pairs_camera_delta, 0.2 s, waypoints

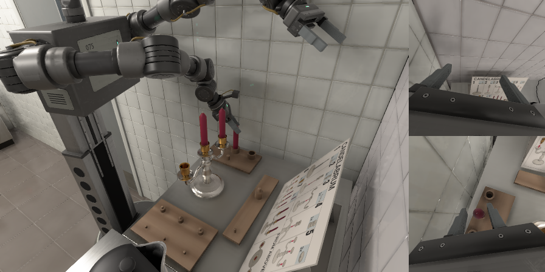R 135 -36 958, 62 67 42, -2 54 -84, 45. L 323 -242 590, 61 75 -24, -72 40 -57, 110. Camera 1507, -5 -84 -54

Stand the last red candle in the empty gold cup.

R: position x=+2 y=+24 z=+16 rotation rx=+0.1 ry=+0.0 rz=-0.1 | L: position x=+0 y=+0 z=+0
